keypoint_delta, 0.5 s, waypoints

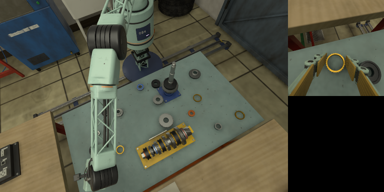R -366 846 -41, -53 85 -2, -4 0 100, 65. Camera 1618, -7 90 44, 100 7 0

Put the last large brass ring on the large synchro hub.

R520431521500499511502499491
